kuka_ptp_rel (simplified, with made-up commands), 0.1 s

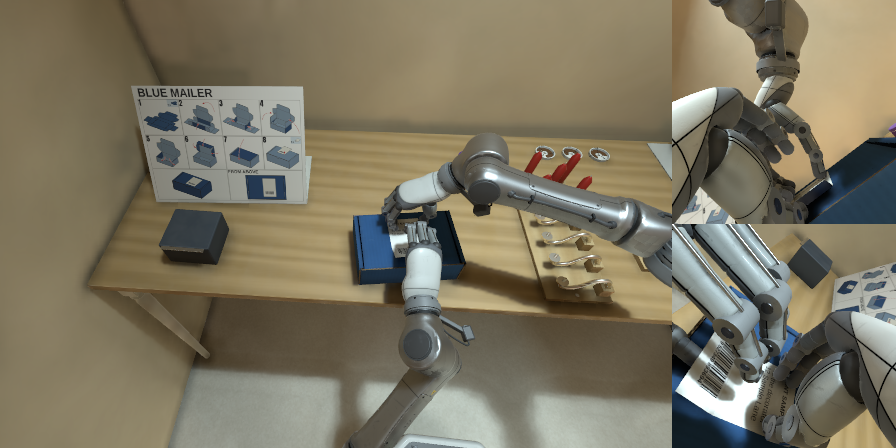R joints 77 16 -65 81 85 -58 -19, 626 191 91, 5 3 -100, -5 100 2, 37, tips 14 25 134, 24 77 135, 6 78 135, -12 79 132. L joints -2 15 -32 127 -53 -47 51, 555 172 113, 81 9 -57, -58 2 -82, 48, tips 13 -15 133, 25 -80 135, 6 -80 135, -11 -80 131. Torso joints 597. Base. Camera 139 299 743, 58 7 -81, 10 -99 -1

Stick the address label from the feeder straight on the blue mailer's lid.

R: GRIP(49.0)
L: PTP_REL {A1 0.17, A2 0.00, A3 0.00, A4 0.03, A5 0.17, A6 -0.15, A7 -0.14}
L: GRIP(50.9)
L: SET_thumb({thumb_x 0.8, thumb_y -0.4, thumb_z 1.0})
